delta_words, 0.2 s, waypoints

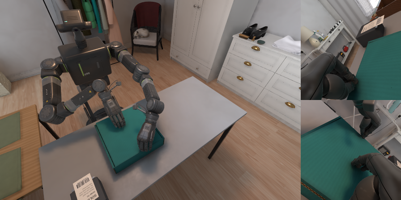R -201 686 532, 3 100 -3, 62 -4 -79, 96, tips 15 -12 123, 21 106 124, 4 108 125, -13 106 122, -28 104 102. L -54 692 350, -11 95 -29, 34 31 89, 0, tips 13 -47 122, 22 -50 126, 3 -51 126, -13 -51 122, -28 -52 110. Base. Camera 782, -1 71 71, 100 1 0

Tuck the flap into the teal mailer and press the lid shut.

R down 5 tipaway 2 tipleft 1t500500500i500500500m500495501r500500500l500500500 L right 1 down 7 tipaway 0t503497500i499506497m501503499r500500500l500500500 B500500500
